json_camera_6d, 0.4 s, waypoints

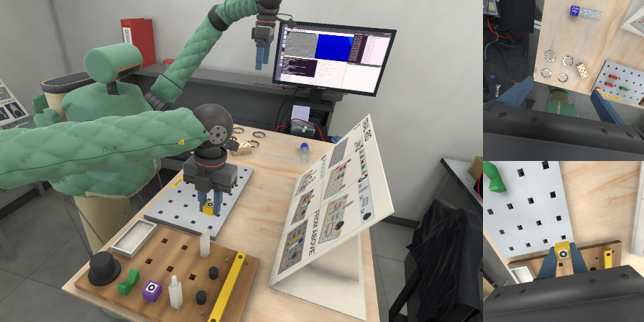R -75 110 618, -7 86 51, 94 22 -24, 25. L 75 -354 938, -7 85 52, -27 49 -83, 110. Base. Camera 1581, 6 -85 -52
{"right": {"position": [-0.075, 0.110, 0.618], "rotation": [0.321, -0.467, 0.824, 0.944, 0.224, -0.241], "gripper": 0.025}, "left": {"position": [0.075, -0.354, 0.938], "rotation": [0.961, 0.196, -0.198, -0.270, 0.486, -0.831], "gripper": 0.110}, "base": [0.000, 0.000, 0.000]}

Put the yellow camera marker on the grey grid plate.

{"right": {"position": [-0.077, 0.140, 0.636], "rotation": [0.323, -0.472, 0.820, 0.944, 0.224, -0.242], "gripper": 0.014}, "left": {"position": [0.075, -0.353, 0.937], "rotation": [0.960, 0.195, -0.198, -0.270, 0.487, -0.830], "gripper": 0.110}, "base": [0.000, 0.000, 0.000]}
